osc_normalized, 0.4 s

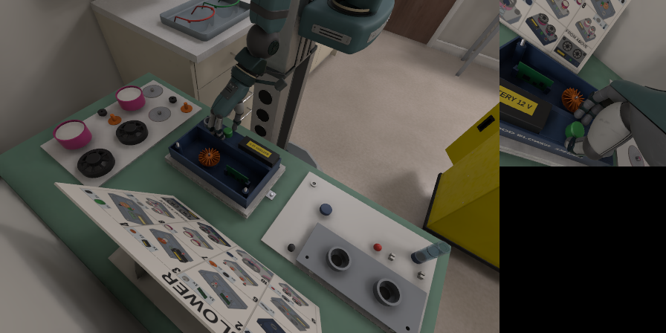R -46 -432 80, 1 0 -100, -28 -96 0, 31, tips 15 24 124, 24 70 125, 6 70 126. Base. Camera 244 -793 563, -29 50 -81, 82 57 6

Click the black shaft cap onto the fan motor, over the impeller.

[0.155, -0.075, 0.138, -0.009, -0.027, 0.058, 0.53, 0.004, 0.041, -0.007, 0.000, -0.025, -0.003, 0.000, -0.025, -0.006, 0.000, 0.000, 0.000]
